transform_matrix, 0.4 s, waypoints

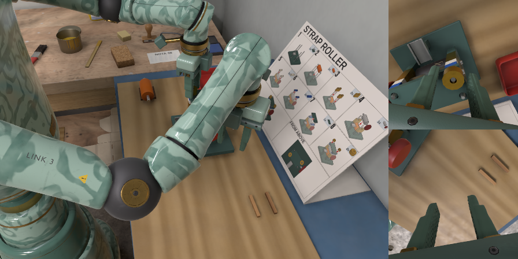R 536 -165 182, -1 1 -100, 79 -61 -1, 40. L 505 74 147, 0 0 -100, 58 81 0, 38. Base. Camera 330 -609 686, 19 69 -70, 97 -23 3
right matrix: 0.609 0.793 -0.008 0.536 0.793 -0.609 0.007 -0.165 0.001 -0.010 -1.000 0.182; gripper: 0.040
left matrix: -0.811 0.584 0.001 0.505 0.584 0.811 0.005 0.074 0.002 0.004 -1.000 0.147; gripper: 0.038
base: 0.000 0.000 0.000

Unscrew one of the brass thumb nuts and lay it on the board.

right matrix: 0.609 0.793 -0.008 0.536 0.793 -0.609 0.007 -0.164 0.001 -0.010 -1.000 0.182
left matrix: -0.740 0.672 0.001 0.505 0.672 0.740 0.004 0.074 0.002 0.004 -1.000 0.147; gripper: 0.016
